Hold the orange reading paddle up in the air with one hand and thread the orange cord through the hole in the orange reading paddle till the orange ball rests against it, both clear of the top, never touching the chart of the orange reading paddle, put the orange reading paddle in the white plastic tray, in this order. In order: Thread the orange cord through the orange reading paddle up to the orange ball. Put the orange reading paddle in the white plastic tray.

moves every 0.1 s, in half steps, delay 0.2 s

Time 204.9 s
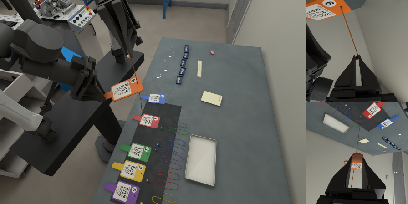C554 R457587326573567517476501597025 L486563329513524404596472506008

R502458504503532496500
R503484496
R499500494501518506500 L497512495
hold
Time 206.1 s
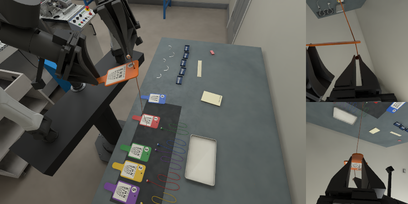C554 R457577327578562505493500600025 L486563329513525404596472506008

hold
R499496503
R499492503
R496484502
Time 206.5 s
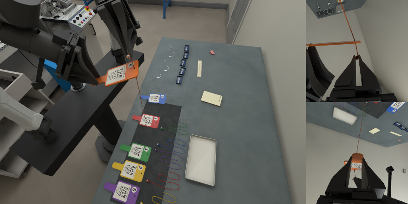C554 R457577327578562505494500600025 L486563329513525404596472506008

R494478501
R489474501
R488474502499502503500
R486480503
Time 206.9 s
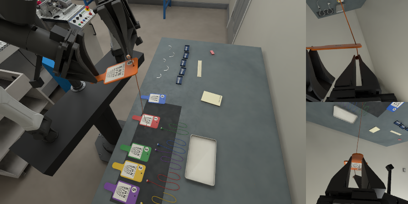C554 R457574327579561505493501600025 L486563329513525404596472506008

R488486502
hold
hold
hold
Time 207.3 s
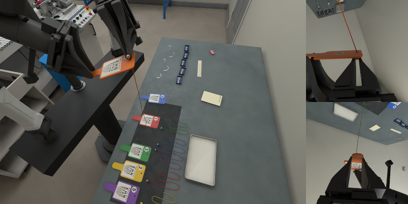C554 R456571327579561505493501600025 L486563329513524404596472506008

R496502502
hold
L499512494505498504511
hold
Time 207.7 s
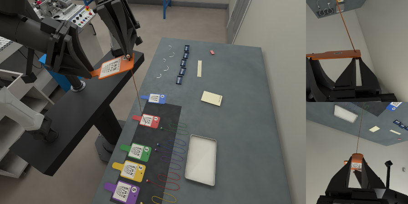C554 R455571327578562504494501600025 L486563329513524404596472506010

hold
L496502505501500502500
L494484519496502500500
L492476539495502498500
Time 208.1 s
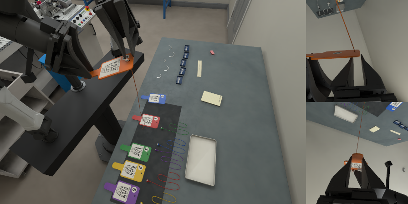C554 R455571327578562504494501600025 L486563329513524404596472506019

L491470562494502497500
L486462587493504495500
L487456610
L487460614492504493500
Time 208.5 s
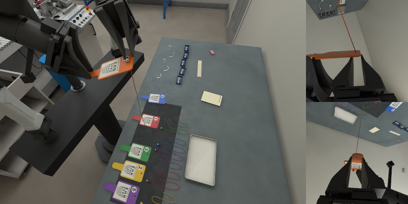C554 R454571327577563504494501600025 L485564335513526404596473506019

L486474603497504495500
L487488576501504497500
hold
L494516522
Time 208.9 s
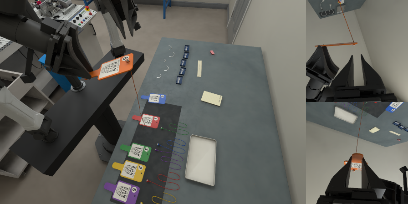C554 R454571327577563504494501600025 L484557351514522403595471507019

L497524511
hold
hold
R520506496
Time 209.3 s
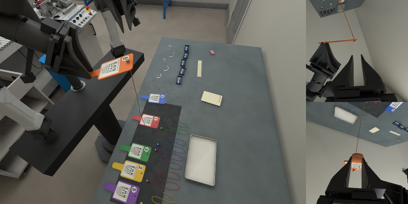C554 R454571327577563504494501600025 L483559352513523404596472506019

R534512488501500497500
R550516479500502496500
R564518474500502491500
R578518467500504488500
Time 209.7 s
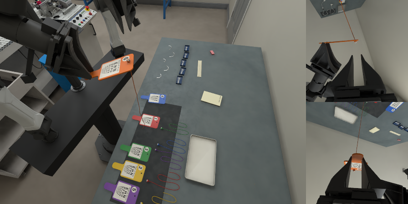C554 R456572326577563504495501600025 L483559352512523404596472505019

R589514463500504484500
R603510455500506479500
R615510448498506476500
R629512441497508474500
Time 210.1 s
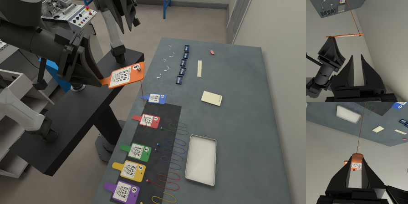C554 R466576320580560500499500600025 L483559352512523404596472505019

R640512435496508472500
R651502429496510468500
R656492426496510463500
R656486422495514462500
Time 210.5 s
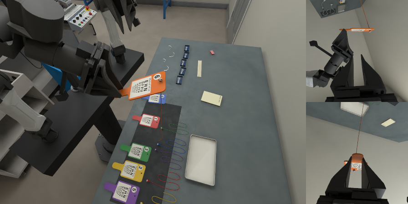C554 R480579312584554496504501600025 L483559352512523404596472505019

R652480419494516460500
R640474423494516460500
R625478429494516464500
R611484437496514468500
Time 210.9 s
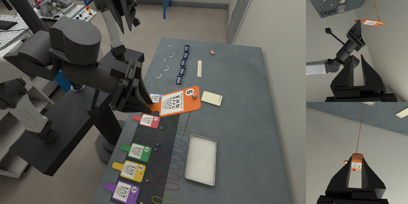C554 R500582302589545490511501599025 L483559352512523404596472505019

R597494445497512474500
R583522455498506483500
R566550462497500495500
R541566466497492506500
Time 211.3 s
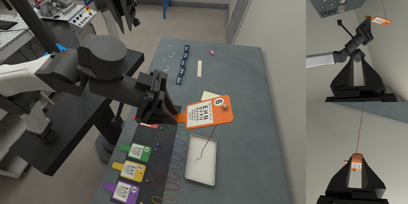C554 R514583295592536485516502599025 L483559352512523404596472505019

R520576466496484518500
R505584463494474526500
R493594465492468532500
R486606471492464536500
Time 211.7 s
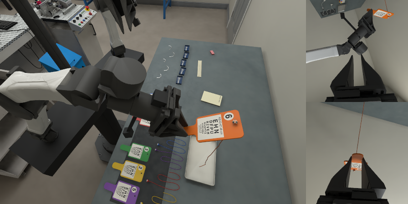C554 R518593290590541488512503599025 L483559352512523404596472505019

R483622477492460539500
R486632483491458537500
R489640483490456535500
R492642481489454534500
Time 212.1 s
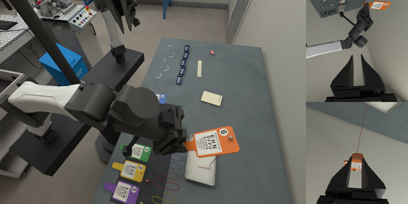C554 R517609284583555499495508600025 L483559352512523404596472505019

R498638480488454527500
R502636478486454524500
R502636478484452520500
R507634480483452514500
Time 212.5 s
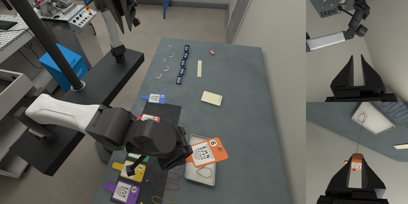C554 R517628281574567510476512596025 L483559352512523404596472505019

R515634485481452511500
R531632494477450504500
R549630507475450496500
R560624513471448488500
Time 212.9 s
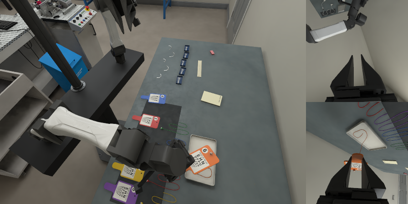C554 R518647279566573519457517589025 L483559352512523404596472505019

R566618516471450484500
R571598521470450478500
R571576523470452475500
R562550518475460475500
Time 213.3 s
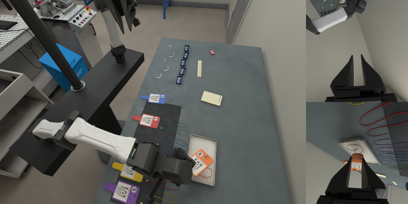C554 R524666281563574523440526576025 L483559352512523404596472505019

R556522511479468475500
hold
hold
R524498503
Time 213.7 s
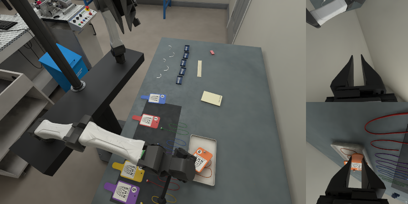C554 R529670282564572526433536565025 L483559352513523404596472505019

hold
hold
R515514510
R513520516500494496500
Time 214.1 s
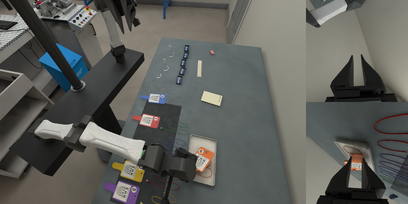C554 R530669282566571525433539563025 L483559352513523404596472505019

R517526523
R518532529501492497500
R515538533
R515540531502492499500
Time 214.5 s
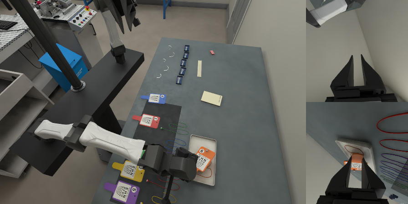C554 R531669283567570526433540562025 L483559352513524404596472505019

R510538527
R511532519
R509530513
R506534511502496499500
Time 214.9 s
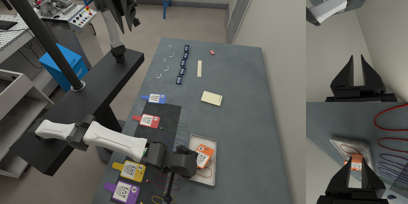C554 R532672286566570527432540561025 L483559352513524404596472505019

hold
hold
R496534514503496505500
R492538514504496507500
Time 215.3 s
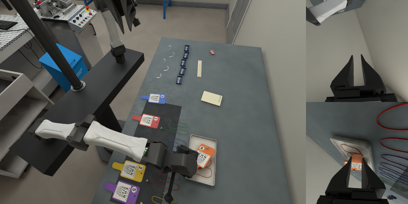C554 R533672286567570527432541561025 L483559352513524404596472505019

R488540516505496509500
R486542517
R488538516505496509500
hold
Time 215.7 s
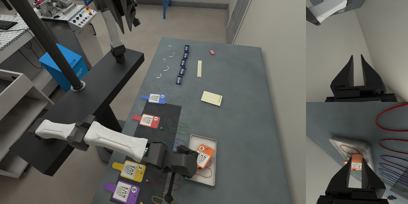C554 R533673286566570527432540561025 L483559352513524404596472506019

hold
hold
hold
R492530514
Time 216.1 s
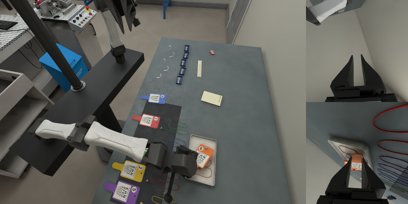C554 R532674286565571527432539561025 L483559352513524404596472506019

R492530514503496505510
R492530514503496505507
R492532514504496507500
hold
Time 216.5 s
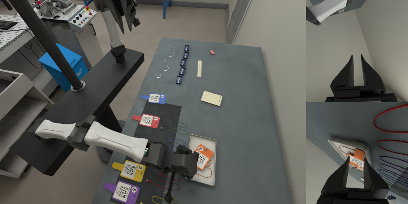C554 R532674286565571527432540561032 L483559352513524404596472505019

hold
R493524513
hold
hold
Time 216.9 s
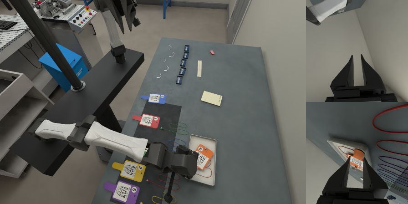C554 R532674286565571527432540561032 L483559352513524404596472505019

R503492510501496497500
R513458507499496489500
R516440505498496488500
R518428504497496486500
R522410502495496482500
R522396502496496480500
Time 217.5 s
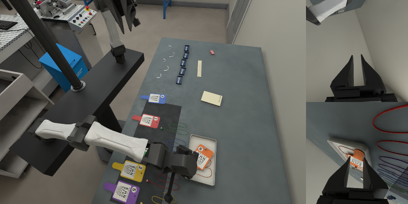C554 R532673286566570527432540561032 L483559352513524404596472506019

R518386504495496478500
R511382503
R488390502495498482500
R462398502
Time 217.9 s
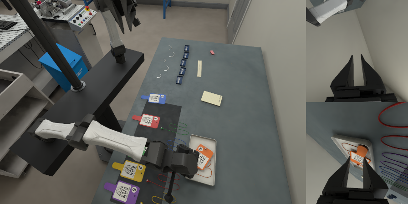C554 R533667286568568527433543561032 L483559352513524404596472506019

R436404508496500489500
R423410513
R435404510
R455408504
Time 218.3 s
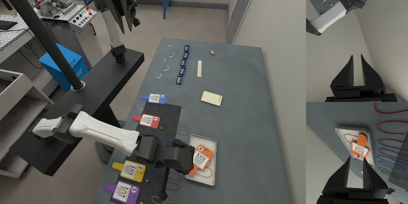C554 R525658287568568526433543561032 L483559352513524404596472506019

R478420498
hold
hold
hold
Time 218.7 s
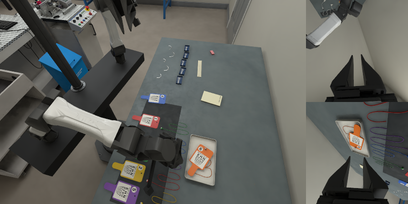C554 R516648289571566525435546561032 L483559352513524404596472506019

hold
hold
hold
hold
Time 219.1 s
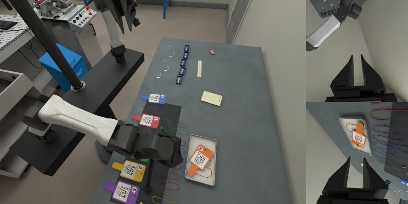C554 R516648289571566525436547561032 L483559352513524404596472506019

hold
hold
hold
hold
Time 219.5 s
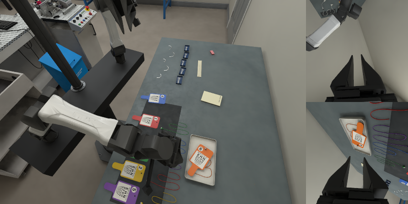C554 R516648289571566525436547561032 L483559352513524404596472506019

hold
hold
hold
hold
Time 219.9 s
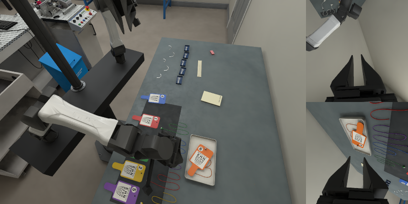C554 R516648289571566525436547561032 L483559352513524404596472506019

done
